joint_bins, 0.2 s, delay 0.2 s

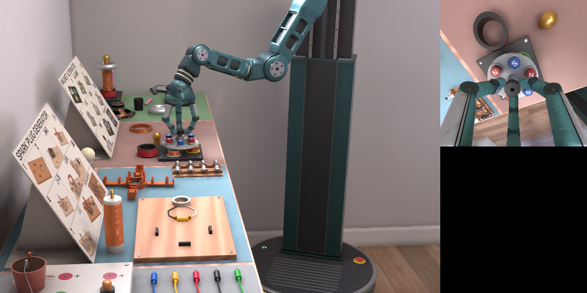R joints 51 25 84 12 -71 162, 410 -378 883, 0 -1 -100, -83 55 0, 27, tips 0 -24 151, 18 10 152, -18 10 152. Torso joints 720. Base. Camera 2237 277 1470, -91 -26 -31, -28 96 1

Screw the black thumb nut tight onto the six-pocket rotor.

135 144 98 163 91 47 47 128 128 128 128 128 128 128 128 128 128 128 128 128
